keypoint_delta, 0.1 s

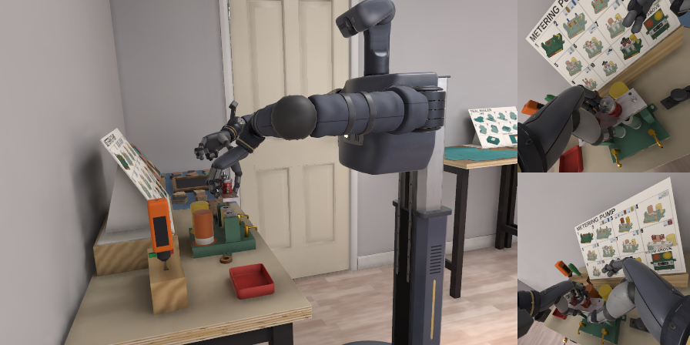R -146 174 1185, 22 43 -87, -97 0 -24, 85, tips 15 -4 125, 24 97 126, 6 97 125, -10 40 66, -21 39 60. L -111 266 1050, -3 100 -1, 97 3 24, 38, tips 16 -20 125, 21 -73 125, 4 -73 125, -12 -73 122, -28 -70 109. Base. Camera 426, -1 20 98, 100 5 0

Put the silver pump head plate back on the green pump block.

R501500500496497498505498500t500500500i500500500m500500500r500500500l500500500 L501510499486500498515501505t501470491i499518496m500509497r500504500l500500500
